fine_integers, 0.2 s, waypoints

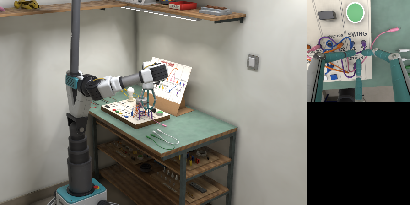R 482 -141 927, 0 0 -100, -57 -82 0, 18, tips 0 -16 199, 13 7 200, -13 7 199. Base. Camera -1108 -2290 1935, 57 75 -34, 79 -61 0
48169,-14109,92709,29941,-9427,-38,1760,0,-1555,19941,1298,740,19971,-1318,738,19944,0,0,0

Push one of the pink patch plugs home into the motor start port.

48074,-14498,90407,29943,-9429,-32,1758,0,-1549,19944,1340,790,19960,-1286,796,19991,-8,-9,2
